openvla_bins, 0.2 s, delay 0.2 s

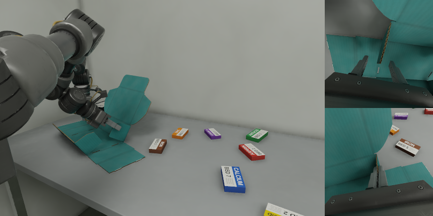R -186 80 883, 65 51 57, 58 16 -80, 2. L -370 57 1042, 5 97 23, 59 16 -79, 60. Base. Camera 403, -4 -96 -29

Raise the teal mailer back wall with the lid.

128 128 128 128 128 128 0 128 128 128 128 128 128 138 128 128 128
